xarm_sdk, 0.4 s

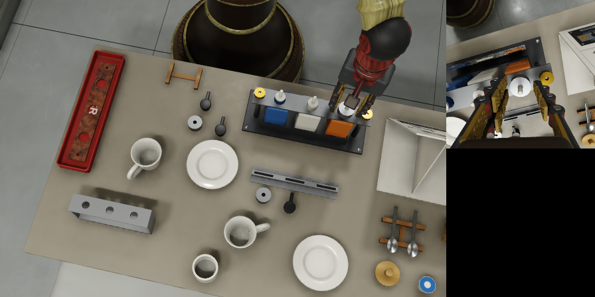R 401 535 161, 0 0 -100, -15 99 0, 43. Camera 965 582 1221, -29 -19 -94, -57 82 0
arm.set_servo_cartesian([400.8, 534.8, 161.3, 179.9, -0.1, -171.1])
arm.set_gripper_position(276)

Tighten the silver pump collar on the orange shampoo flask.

arm.set_servo_cartesian([400.8, 535.1, 161.4, 179.8, 0.2, -161.7])
arm.set_gripper_position(161)
